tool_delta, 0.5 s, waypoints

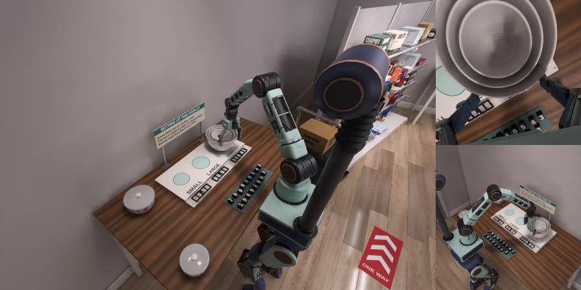R 86 821 1071, 1 100 0, 82 0 58, 138. Base. Camera 944, 0 62 78, 100 -1 0

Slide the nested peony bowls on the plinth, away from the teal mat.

R512499501500500500499
